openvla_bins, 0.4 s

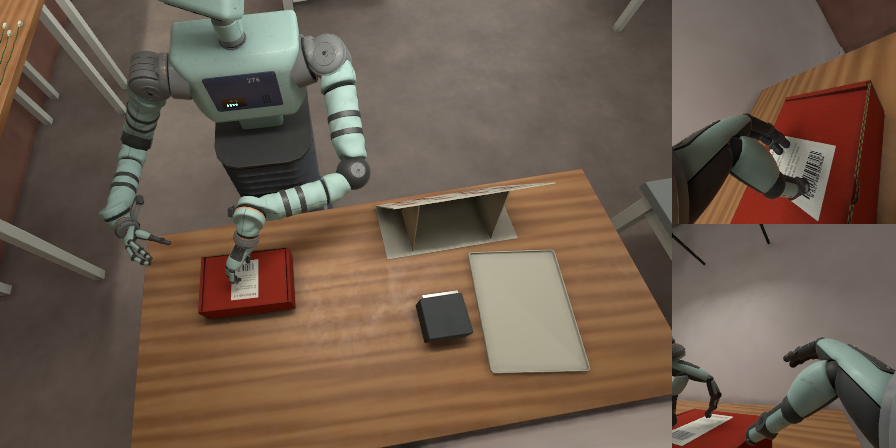R -483 72 958, 90 42 10, -8 39 -92, 81, tips 13 -10 103, 18 88 105, 4 90 106. L -265 127 995, 2 47 88, 48 -78 40, 43, tips 13 -11 105, 17 -67 106, 3 -67 105. Base. Camera 1053, -4 -43 -90

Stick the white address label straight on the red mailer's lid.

128 128 128 128 128 128 255 128 128 128 128 128 128 128 128 128 167 103 99 133 137 144 255 128 142 127 128 114 127 128 113 128 128 128 128
